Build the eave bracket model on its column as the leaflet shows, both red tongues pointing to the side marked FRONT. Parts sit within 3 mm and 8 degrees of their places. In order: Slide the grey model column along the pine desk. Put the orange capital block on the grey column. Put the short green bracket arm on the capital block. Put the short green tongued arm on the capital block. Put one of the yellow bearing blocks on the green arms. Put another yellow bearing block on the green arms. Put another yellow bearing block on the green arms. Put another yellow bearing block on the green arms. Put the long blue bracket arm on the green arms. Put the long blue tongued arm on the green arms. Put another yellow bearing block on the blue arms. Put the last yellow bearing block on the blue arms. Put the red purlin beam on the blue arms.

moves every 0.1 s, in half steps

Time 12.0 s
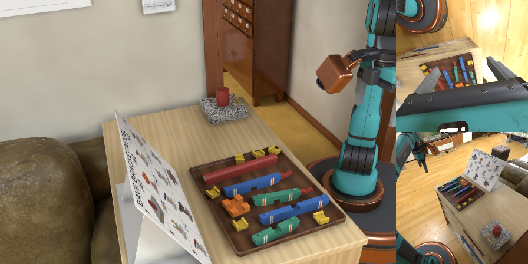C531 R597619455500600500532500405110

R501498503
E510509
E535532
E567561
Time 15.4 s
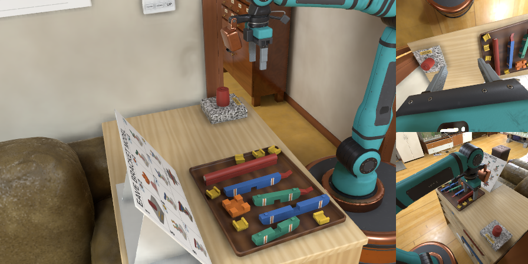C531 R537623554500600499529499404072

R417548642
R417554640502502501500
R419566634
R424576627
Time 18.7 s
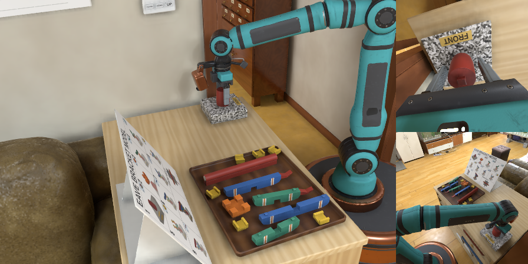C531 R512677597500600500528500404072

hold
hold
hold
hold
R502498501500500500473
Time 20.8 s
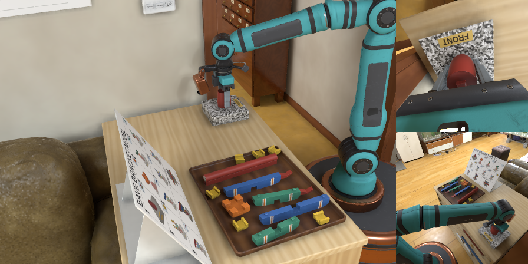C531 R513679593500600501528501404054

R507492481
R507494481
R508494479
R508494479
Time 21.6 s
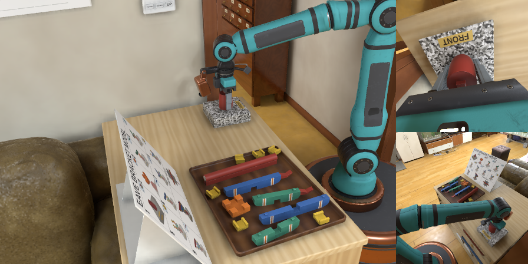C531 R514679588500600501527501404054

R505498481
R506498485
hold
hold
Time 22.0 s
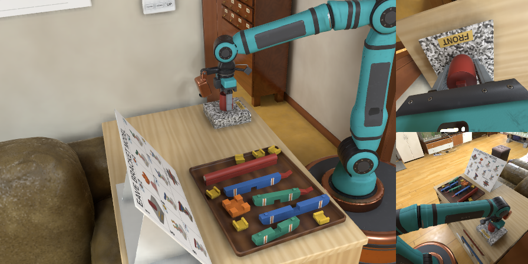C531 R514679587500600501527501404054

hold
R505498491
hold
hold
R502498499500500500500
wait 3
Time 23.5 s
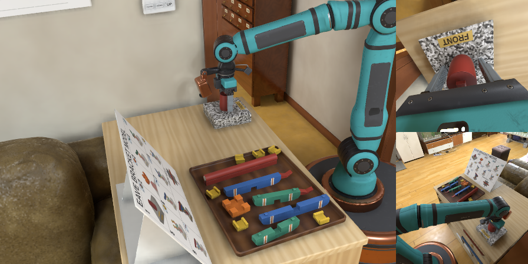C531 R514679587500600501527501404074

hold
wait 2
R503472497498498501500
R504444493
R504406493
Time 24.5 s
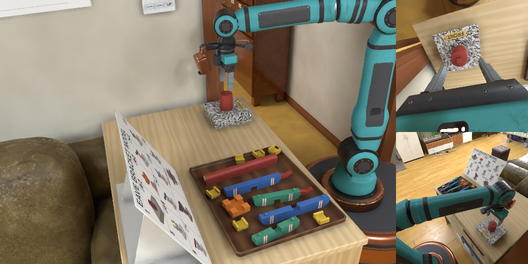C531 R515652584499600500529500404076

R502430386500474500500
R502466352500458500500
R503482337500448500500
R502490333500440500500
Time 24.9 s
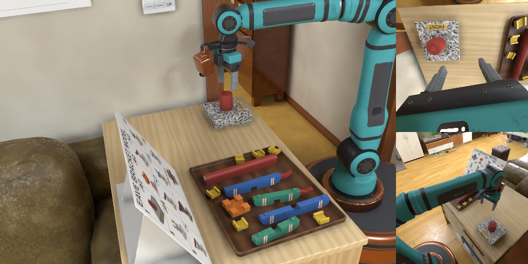C531 R514646561499600501550501413076

R501494334500434500500
R502500333498430499500
R503504334497426500500
R501506334497424500500
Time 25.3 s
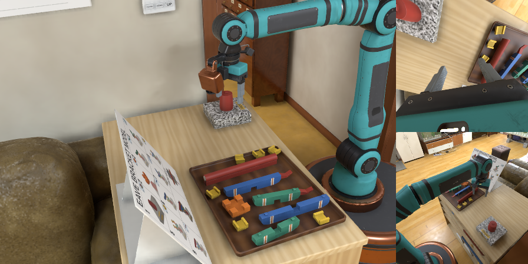C531 R514646533499600501580501440076

R500510335497424500500
R501512336497424499500
R503516336498424501500
R503518336498424501500
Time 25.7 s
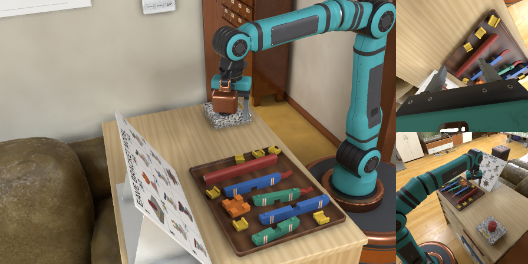C531 R514648506499600500598501480076

R502522336500426500500
R500528336500428500500
R499534338498432500500
R501542342498436500500
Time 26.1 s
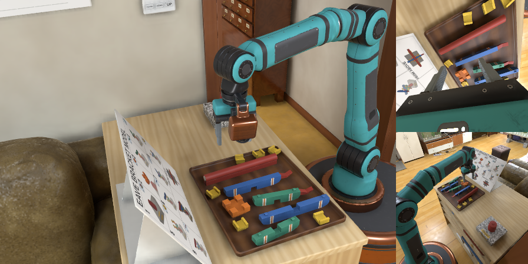C531 R514653479499600500598501520076

R500548346498442500500
R500558362498456500500
R501564382498470499500
R500566411498484499500
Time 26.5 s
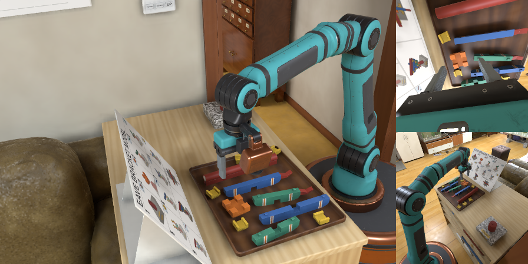C531 R514661459499600500591501542076

R503564437
R502554465
R502540483
R501522494
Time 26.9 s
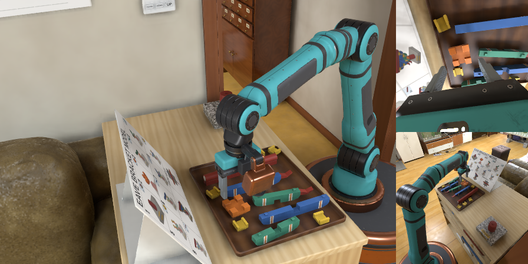C531 R514671450500600500589501545076

hold
hold
R501498503
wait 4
R502496505
hold
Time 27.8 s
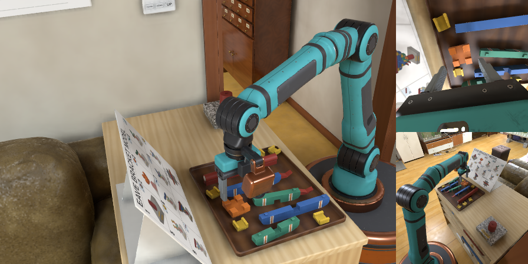C531 R514672450500600499589501545076

hold
hold
hold
R496516507500500500492
R494534512503500499500
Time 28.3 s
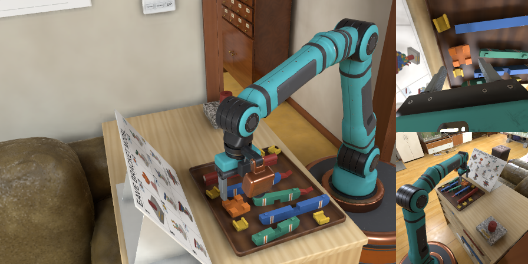C531 R514672451499600499589501545072

R494554512
R496560507
R498556504
R501548503
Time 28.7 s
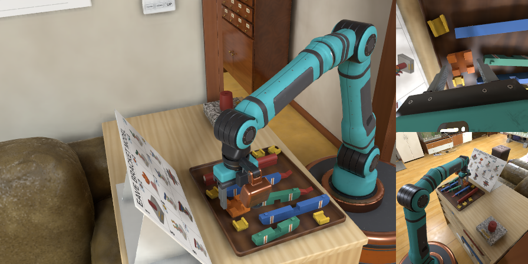C531 R513682452500600501589500545068

R501534503
R501524503
hold
hold
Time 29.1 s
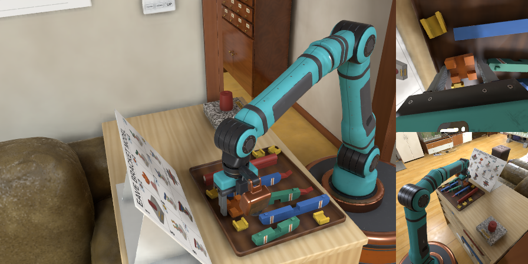C531 R513687452500600501589500545068

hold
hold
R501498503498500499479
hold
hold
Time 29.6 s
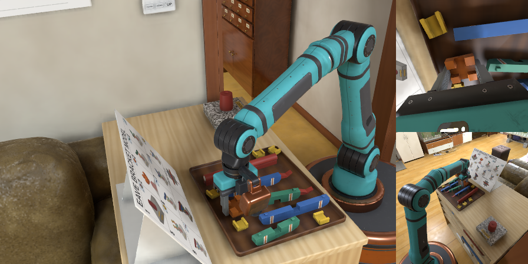C531 R513688452500600500589500545056

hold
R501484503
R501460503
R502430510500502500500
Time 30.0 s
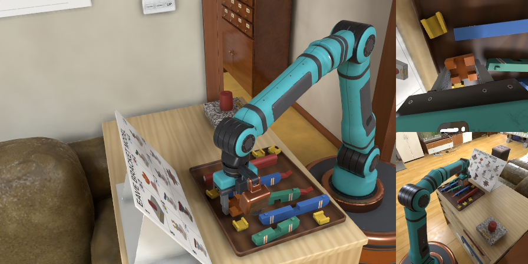C531 R513686452500600500589500545055

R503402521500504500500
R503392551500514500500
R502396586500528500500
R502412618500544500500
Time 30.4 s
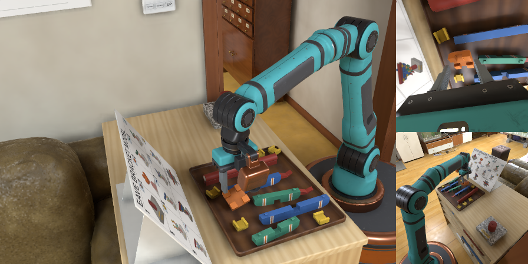C531 R513672456500600500591500541056

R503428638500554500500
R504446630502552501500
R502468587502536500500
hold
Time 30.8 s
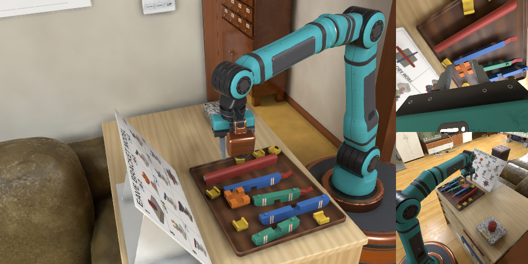C531 R513660477500600500599500514047

hold
hold
R502496498500500500521
R503492484500496500500
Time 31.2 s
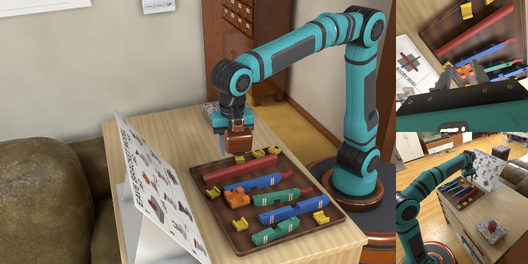C531 R513660480500600500600500509047

R504490462500492500500
R504500436500482500500
R505516418500474500500
R505540420500470500500
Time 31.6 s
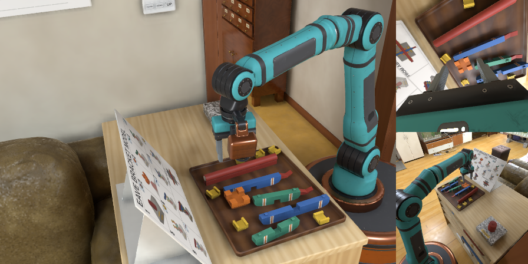C531 R513659473500600500599500515068

R506558430498472502500
R504562454498478502500
R503558472498484501500
R502546488500490500500
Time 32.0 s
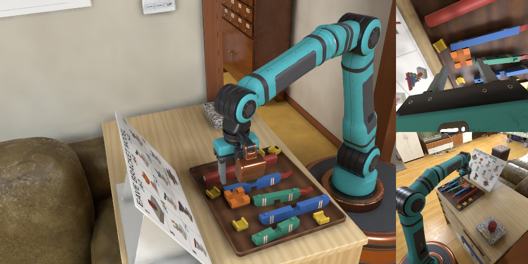C531 R514670461500600500595500531068

R501534496
R502518501
hold
hold
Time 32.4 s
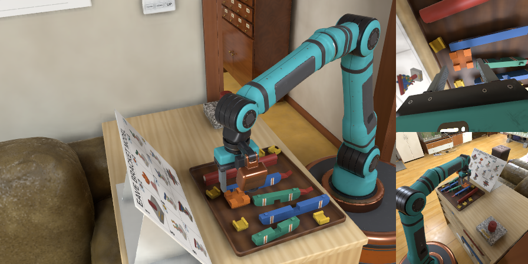C531 R514675460500600500594500533068

hold
R501512503
R501528503498500499500
R501544503
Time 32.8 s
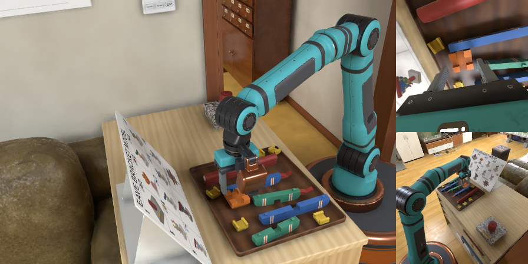C531 R514678460500600500594500533068

R499548502
R501546503
R501540503
R501528503
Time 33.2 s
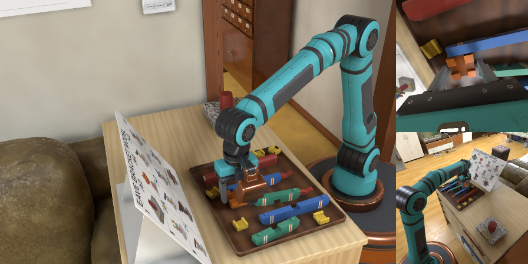C531 R514686460500600500594500533068

R501518503
hold
hold
hold
hold
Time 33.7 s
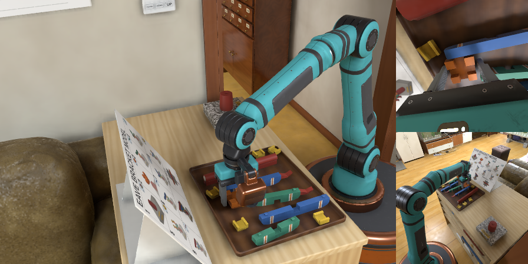C531 R514688460500600500594500533068

R501498503500500500479
hold
hold
hold
R502484501
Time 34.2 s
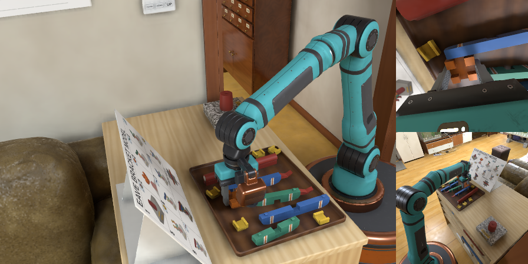C531 R514688461500600500594500533055

R501460503
R502426507
R501394515
R502382541500510500500
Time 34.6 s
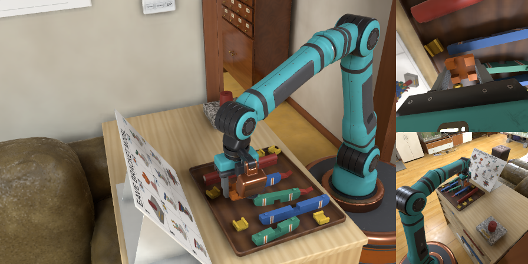C531 R514678461500600500594500533055

R502388579500526500500
R500406616500542500500
R502426642500554500500
R502442656500562500500
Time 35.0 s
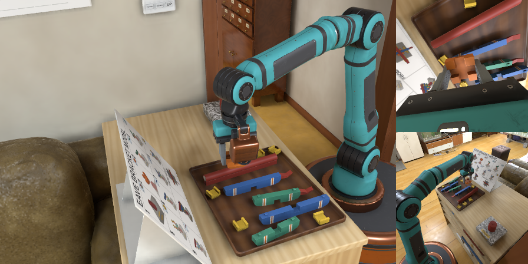C531 R514662477500600499599500514055

R501454660502568500500
R502464662502570500500
R502472664502574500500
R503478665502576500500
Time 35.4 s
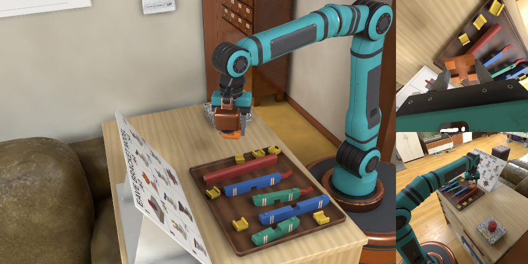C531 R514655503500600499597499475055

R502480665502576499500
R501484665503576501500
R500488665503576501500
R501492668501574502500
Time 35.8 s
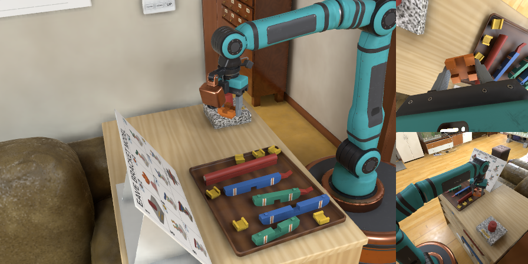C531 R514653530500600499576499436055

R501494666501570502500
R502496665503566500500
R502500664503562500500
R502504658503554499500
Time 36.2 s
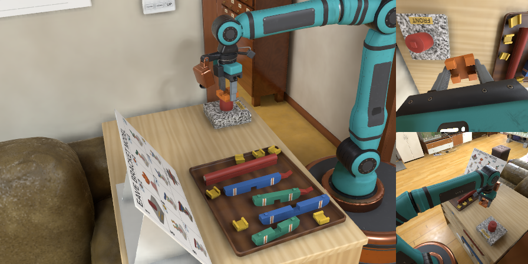C531 R514652558500600499546499411055

R501508647502540501500
R501510628502526501500
R501514606
R502516580
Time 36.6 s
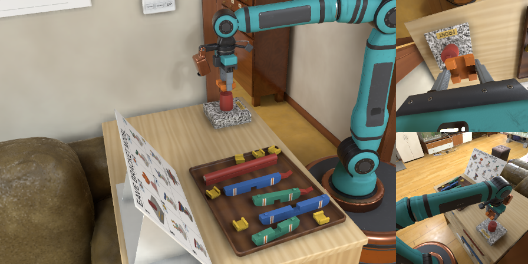C531 R514654580500600499528499404055

R503516555
R501514532
R502508515
hold
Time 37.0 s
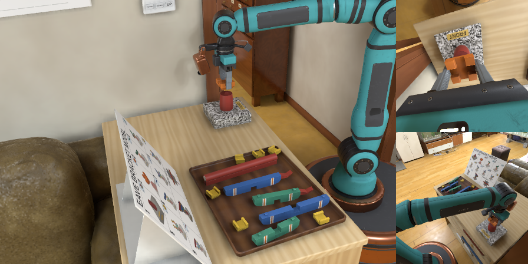C531 R514656587500600500528500404055

hold
hold
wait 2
R503498497
R501498496
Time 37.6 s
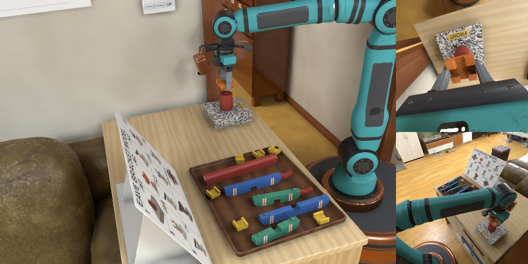C531 R514657587500600500528500404055

hold
hold
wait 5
R504504499
R506512500
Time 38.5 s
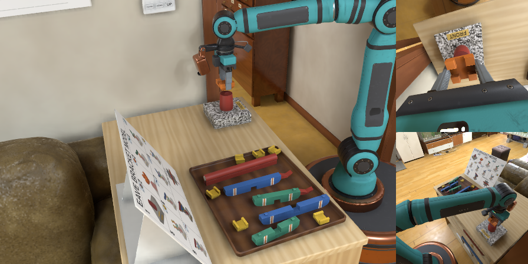C531 R514657587500600500528500404055

R506516500
R504516501
R502514501
R502512501
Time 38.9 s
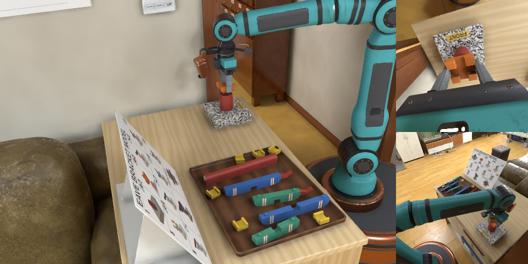C531 R514660587500600500528500404055

R502510499
R502508499
R502506499
R502504501
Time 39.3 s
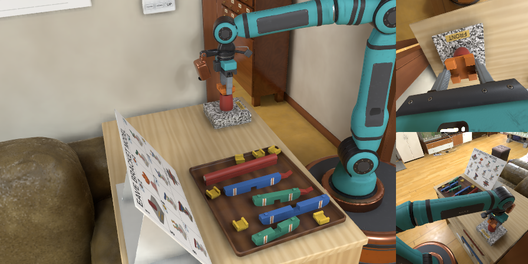C531 R514662587500600500528500404055

hold
hold
hold
R502498499500500500513
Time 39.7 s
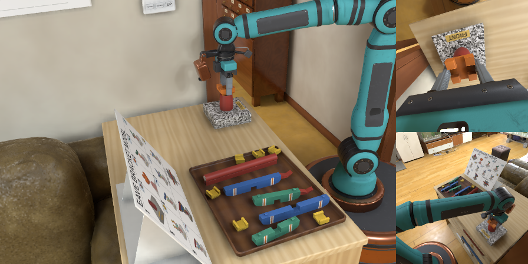C531 R514662587500600500528500404055

hold
hold
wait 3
R502472501
R502444501
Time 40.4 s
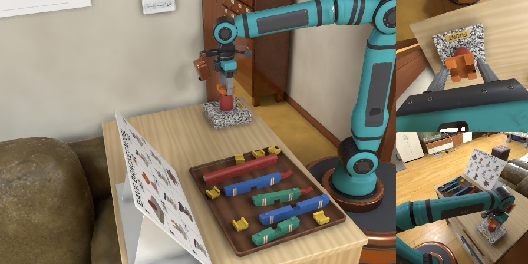C531 R514661587500600500528500404068

R502406501
R503386490
R511398449
R519426399
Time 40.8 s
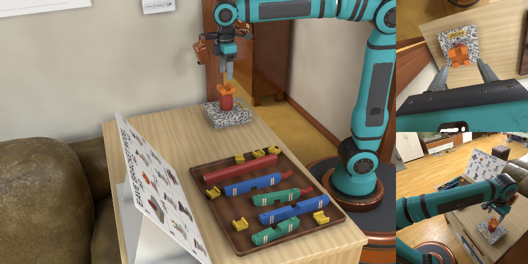C531 R515644583500600500528500404068

R528458360500496500500
R531478342
R534490337500494500500
R531496336498494499500
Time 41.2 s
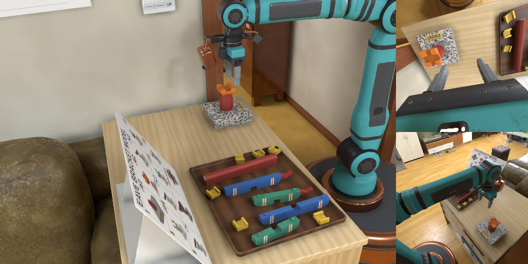C531 R519640558499600501530501405068

R530498336498494499500
R530502335498494499500
R531504335498494499500
R533506336498492499500
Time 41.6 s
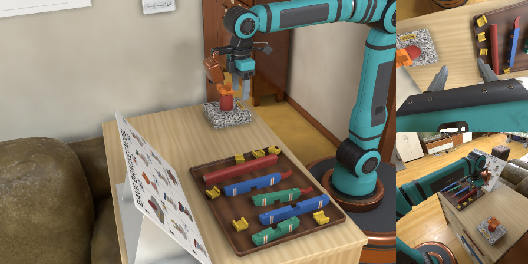C531 R524641531500600501533501406068

R532510335498492499500
R532514335498492499500
R530516336498492499500
R532516336
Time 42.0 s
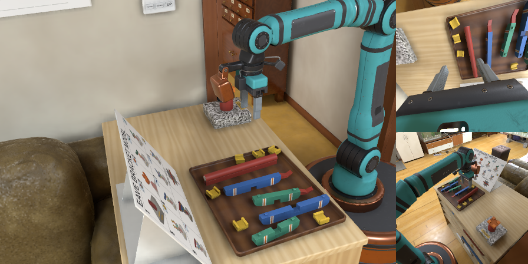C531 R529643504500600501538501407068

R531520338498494499500
R532524338498492499500
R531530339498492499500
R531534339498492499500
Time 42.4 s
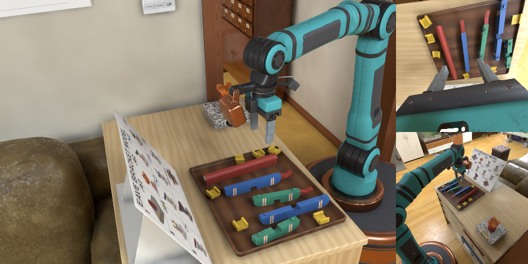C531 R534647477500600501542501409068

R530538340498494499500
R528544343498494499500
R528554347498494499500
R528562356
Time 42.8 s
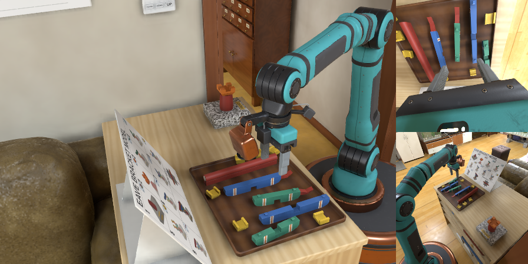C531 R538653454500600501544501410068

R525572372
R521578392
R516578420
R511574447
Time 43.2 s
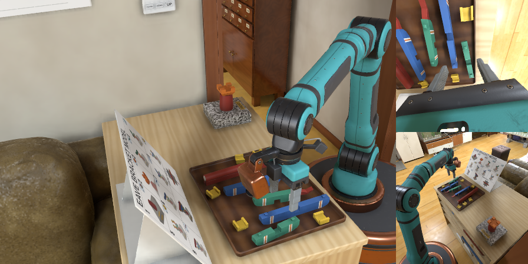C531 R541667433500600501545501411068

R507558472
R504542488
R502522496
hold
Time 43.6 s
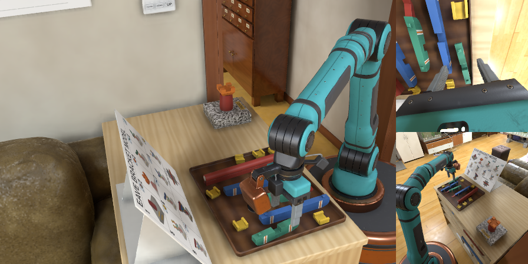C531 R542674431500600500545500411068

hold
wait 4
R500496504
hold
hold
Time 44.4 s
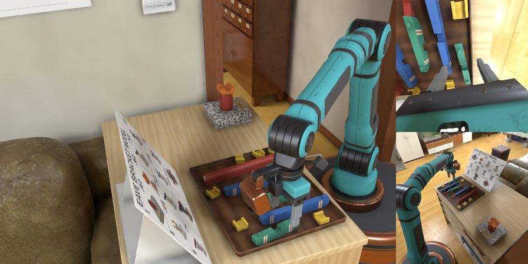C531 R542675431500600500545500411068

hold
hold
R503496504500498500462
hold
hold
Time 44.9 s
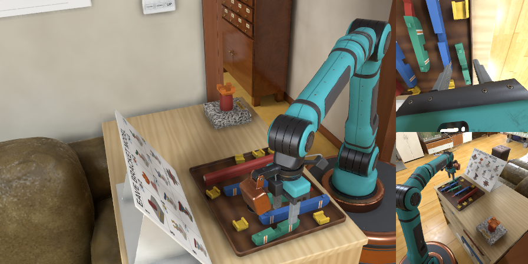C531 R542675431500600500546500411041

hold
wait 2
R499504502
R499518502
R499532502
